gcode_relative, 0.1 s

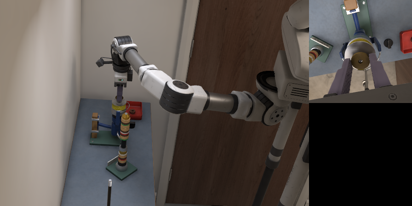R 787 -128 229, -1 0 -100, 18 -98 0, 30. Camera 544 1287 1189, 6 -82 -56, -98 -14 10

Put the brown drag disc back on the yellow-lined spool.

G91 G1 X-0.4 Y-0.2 Z-1.6 A0.0 B0.0 C0.0 S1.3
